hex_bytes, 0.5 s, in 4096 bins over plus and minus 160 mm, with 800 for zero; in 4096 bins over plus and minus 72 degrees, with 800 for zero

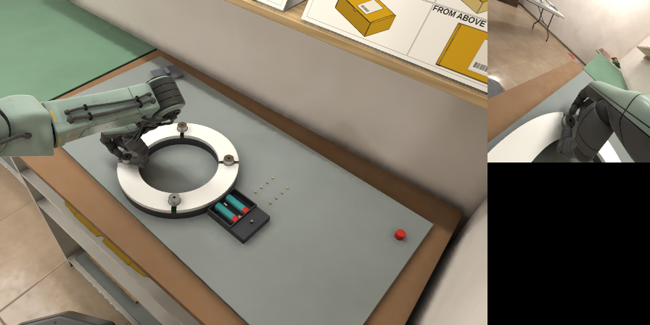R -252 702 672, 0 100 1, -87 0 49, 16, tips 23 32 128, 23 81 131, 8 53 89, -14 48 80. Base. Camera 1510, 4 72 69, 100 -5 0

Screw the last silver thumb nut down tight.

8178157FA8057F83DADD9800800800800800800800800800800800800800800800
